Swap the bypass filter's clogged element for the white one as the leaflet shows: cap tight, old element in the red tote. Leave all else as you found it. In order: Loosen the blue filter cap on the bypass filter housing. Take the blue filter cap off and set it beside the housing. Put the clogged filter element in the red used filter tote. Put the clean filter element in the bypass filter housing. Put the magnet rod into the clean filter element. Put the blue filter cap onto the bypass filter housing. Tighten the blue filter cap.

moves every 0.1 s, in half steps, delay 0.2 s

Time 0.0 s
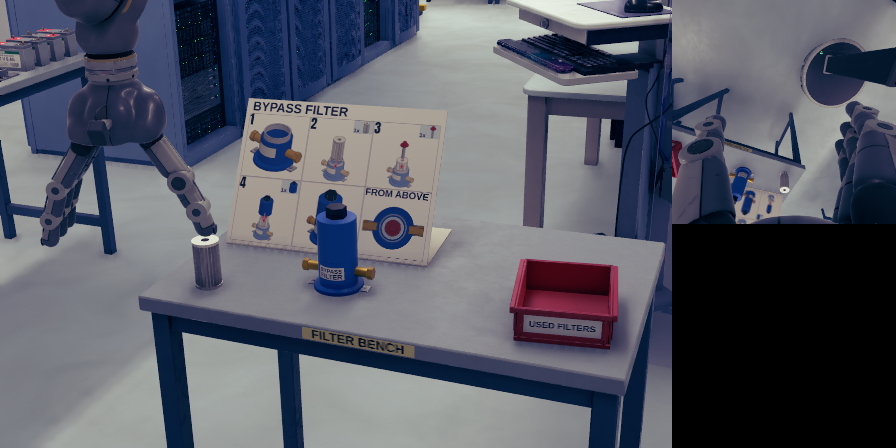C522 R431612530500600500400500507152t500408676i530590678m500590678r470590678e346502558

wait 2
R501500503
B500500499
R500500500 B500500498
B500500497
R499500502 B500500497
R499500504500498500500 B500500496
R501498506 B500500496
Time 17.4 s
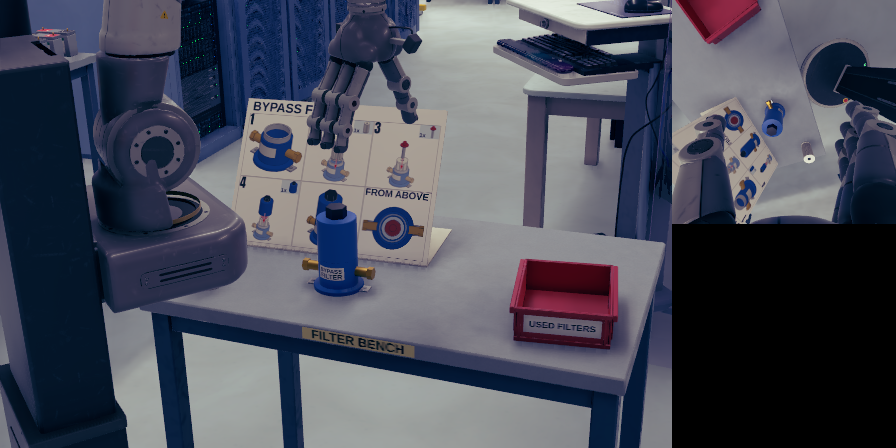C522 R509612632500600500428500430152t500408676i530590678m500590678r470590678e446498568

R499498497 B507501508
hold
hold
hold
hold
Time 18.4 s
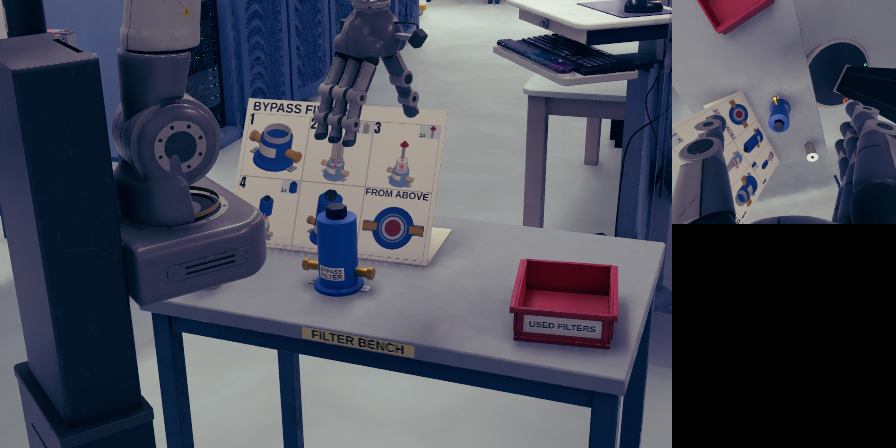C522 R510612636500600500430500428152t500408676i530590678m500590678r470590678e449498571

R494510506t500511500i500489500m500489500r500489500
R492516509500496500500t500512500i500488500m500488500r500488500
R492518512500494500500t500510499i500489499m500489499r500489499
R489524512500492500500t500508499i500490499m500490499r500490499
R487528516500490500500t500507500i500489500m500489500r500489500
R485532519499488502500t500506500i500488500m500488500r500488500
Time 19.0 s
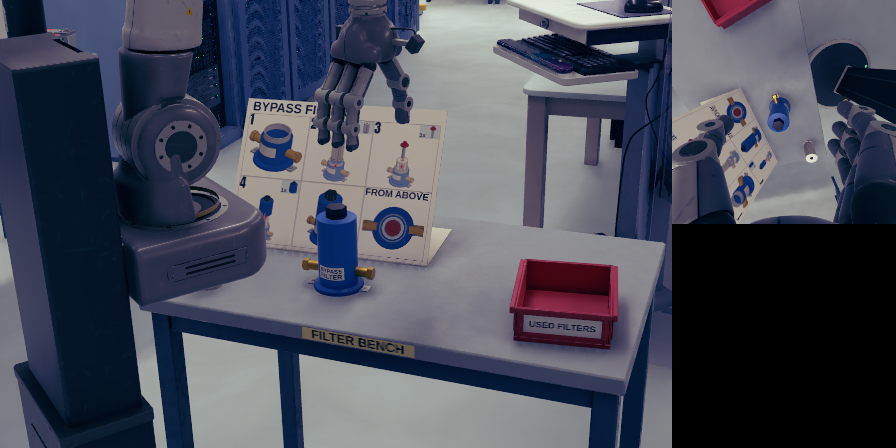C522 R508615638500600500433500426132t500420676i530576678m500576678r470576678e452499573

R483534522499486502500t500507500i500488500m500488500r500488500
R483536522500486500500t500508499i500488500m500488500r500488500
R483536522500484500500t500508499i500495500m500495500r500495500
R483536522500484500500t500509499i500496500m500496500r500496500
R483538522500484500500t500510500
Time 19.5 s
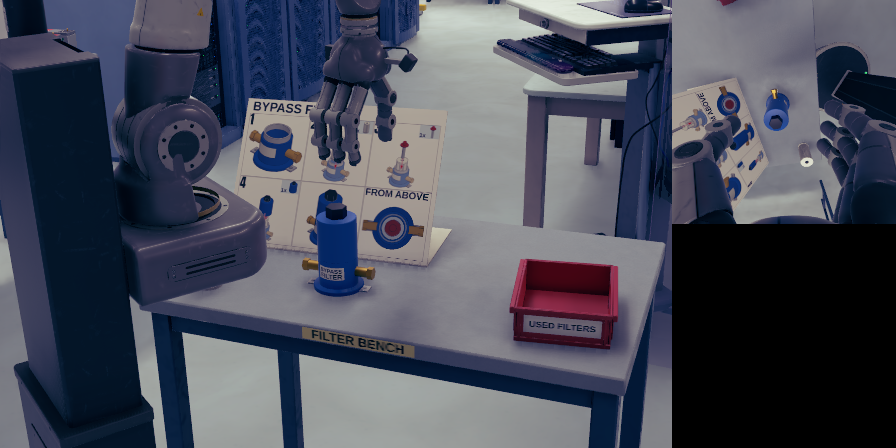C522 R504625644499600499443499418104t500431676i530558678m500558678r470558678e458501578

R481538521500484500500t500501500i500497500m500497500r500497500
R480536523500484500500t500511501i500492500m500492500r500492500
R483536522500486500500t500504500i500499500m500499500r500499500
R484536521500486500500t500512500i500496500m500496500r500496500
R485532519500488500500t500500499i500503500m500503500r500503500
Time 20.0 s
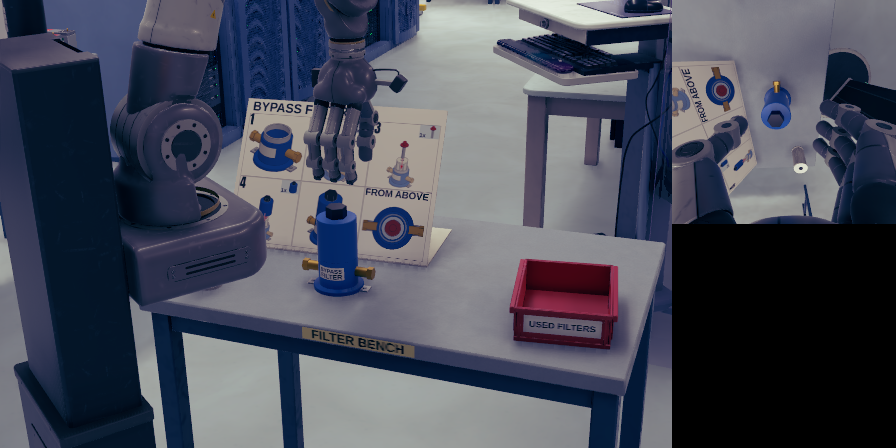C522 R498636650499600498457498410088t500441676i530552678m500552678r470552678e465504585

R485528519500490500500t500499500
R487524516500490500500i500503500m500503500r500503500
R489522512500492500500
R491518511500494500500
R493514510500496500500
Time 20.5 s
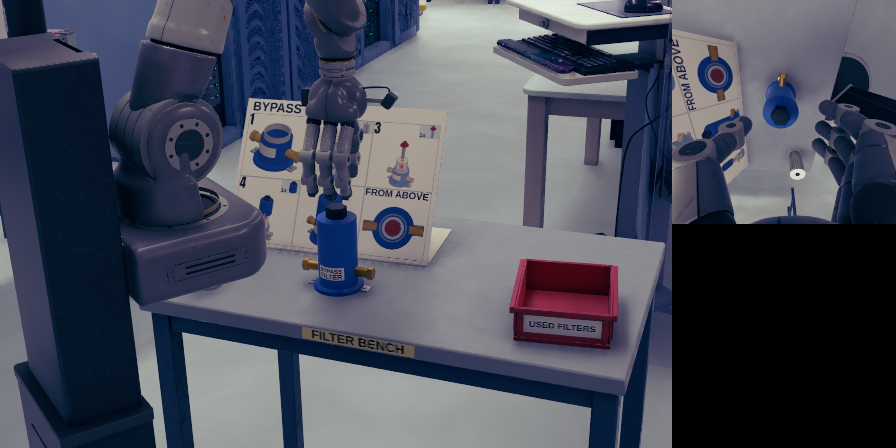C522 R495644655499600497467497406088t500443676i530555678m500555678r470555678e469507591

R496512507502496501500
R497508505
hold
hold
R500500500
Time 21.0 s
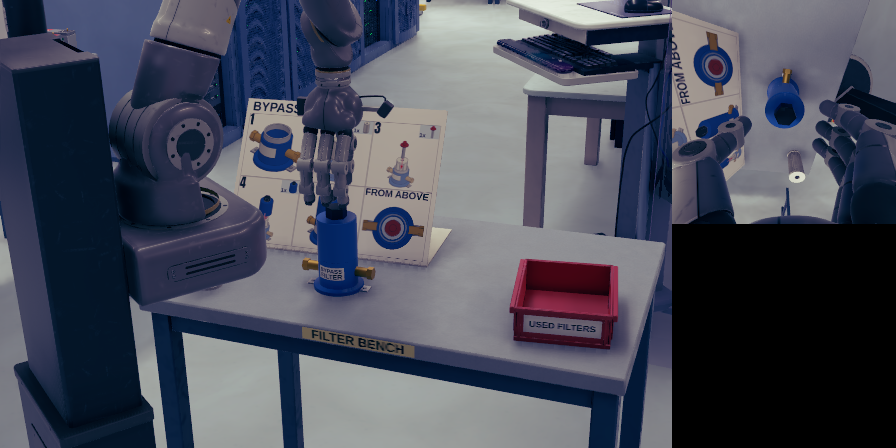C522 R493647657499600497470497405088t500443676i530555678m500555678r470555678e471508593

hold
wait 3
R501508498498500499500
R499518497e497504515
R499528497e496508524
R499538497e499512531
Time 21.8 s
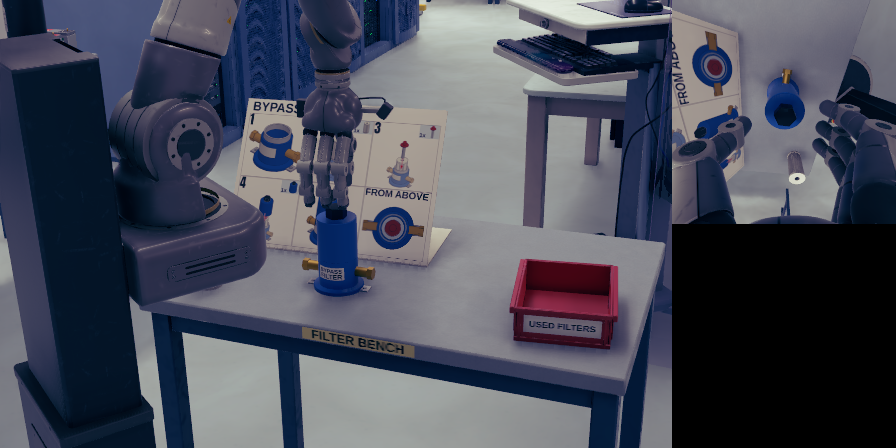C522 R493649657499600497470497405088t500443676i530555678m500555678r470555678e471509595

R500550500e501518539
R500556500e499522545
R500548500e495518540
R500532500t500504500i500496500m500496500r500496500e493512532
R500518500t500512500i500488500m500488500r500488500e492506519
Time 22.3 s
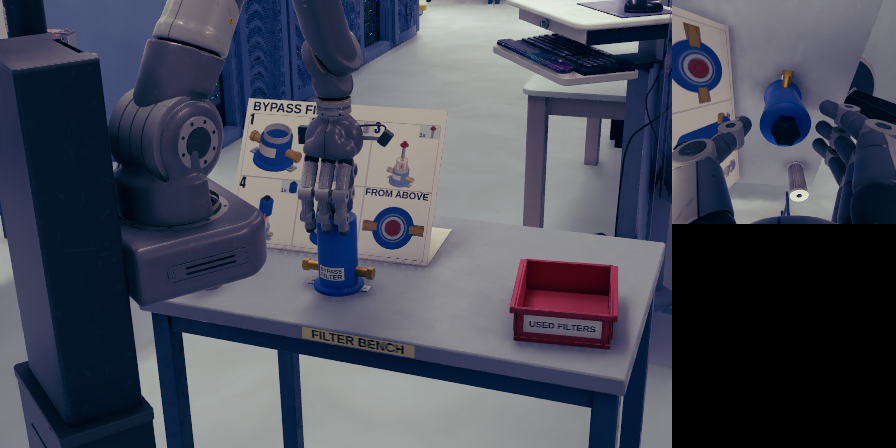C522 R493662657499600496470496405088t500443676i530555678m500555678r470555678e471514605

R498510499i500488500m500488500r500488500e492504512
R501504498t500512500i500488500m500488500r500488500
R500502500t500512500i500489500m500501500r500489500
Rt500502500i500499500m500498500r500499500
Rt500512497i500497499m500491499r500497499
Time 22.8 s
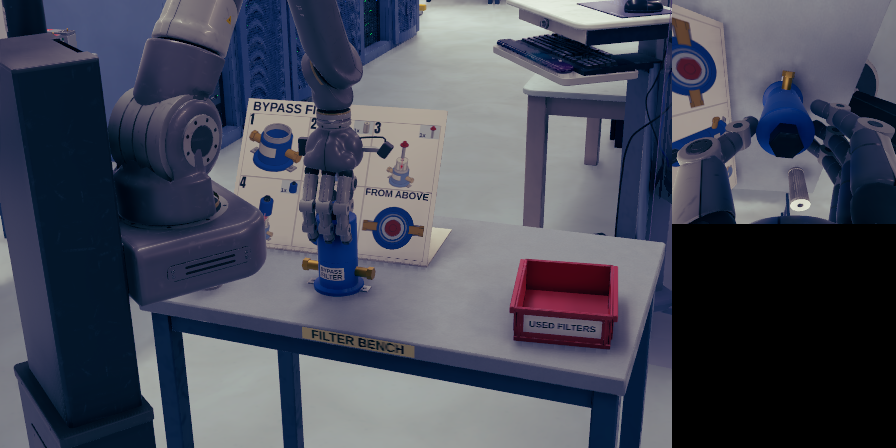C522 R493665657499600497470497405067t500455676i530540678m500546678r470540678e470515608

Rt500523494i500492498m500483498r500492498
Rt500529491i500488497m500480497r500488497
R499500497500498500500m500479497
R499498497500494500500t500532490i500486497m500473495r500487497
R499498497500484500500e493498500
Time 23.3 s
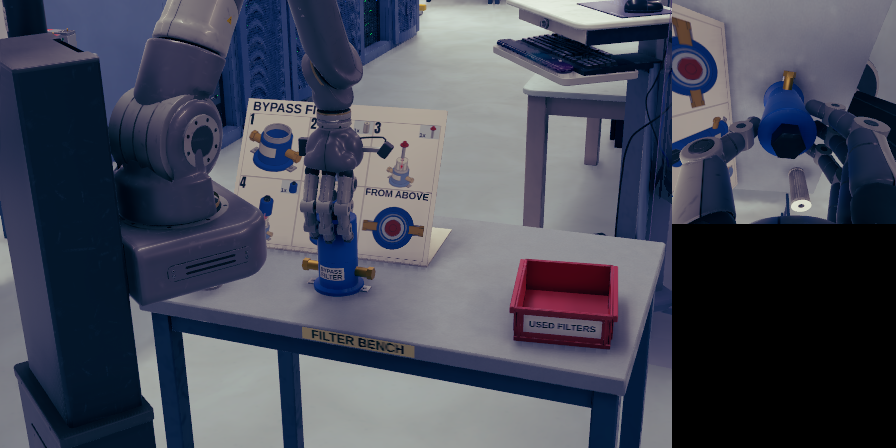C522 R493665657499600497471497404065t500459675i530536677m500547678r470535677e470515609

R498498496500462500500
R497498498500440500500r500488498
R497498498502414501500
R495498497502392501500
R496498495500386500500
